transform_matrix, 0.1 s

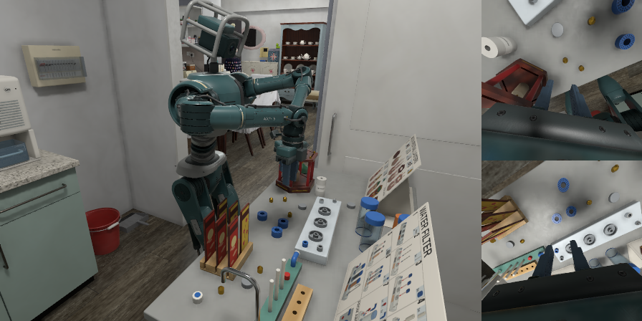R 430 -260 1042, 0 0 -100, 32 95 0, 33. L 362 -2 970, -4 5 -100, -74 -68 0, 33. Base. Camera 592 -1092 1436, -35 86 -37, 93 38 1
right matrix: -0.946 0.323 0.001 0.430 0.323 0.946 -0.001 -0.260 -0.001 -0.001 -1.000 1.042; gripper: 0.033
left matrix: 0.674 -0.737 -0.044 0.362 -0.735 -0.676 0.052 -0.002 -0.068 -0.003 -0.998 0.970; gripper: 0.033
base: 0.000 0.000 0.000

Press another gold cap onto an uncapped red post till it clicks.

right matrix: -0.946 0.323 0.001 0.430 0.323 0.946 0.000 -0.260 -0.001 0.000 -1.000 1.042
left matrix: 0.678 -0.735 -0.013 0.367 -0.735 -0.678 0.020 -0.016 -0.023 -0.004 -1.000 0.916
